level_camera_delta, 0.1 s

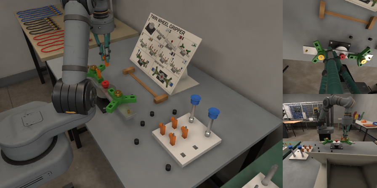R -169 505 903, 0 100 0, 100 0 -5, 15. Base. Camera 1523, 0 63 78, 100 0 0

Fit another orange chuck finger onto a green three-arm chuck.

R469509535501488500492 B500500500
